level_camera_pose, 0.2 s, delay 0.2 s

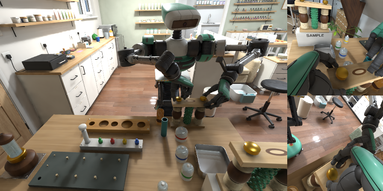R 163 356 574, 0 100 -1, 90 0 45, 38, tips 15 20 124, 24 73 126, 6 74 126, -10 40 66, -21 39 59. L 289 378 566, -71 71 3, 5 1 100, 52, tips 16 -12 125, 24 -80 125, 6 -79 125, -10 -43 56, -22 -42 51. Base. Camera 530, -1 51 86, 100 2 0
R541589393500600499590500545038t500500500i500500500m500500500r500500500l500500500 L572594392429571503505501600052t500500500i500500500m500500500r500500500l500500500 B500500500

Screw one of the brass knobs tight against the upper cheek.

R541589394500600499588501547036t500501501i499497500m500497500r500500499l501500500 L572594392429571503505500600037t501470494i499515497m499515497
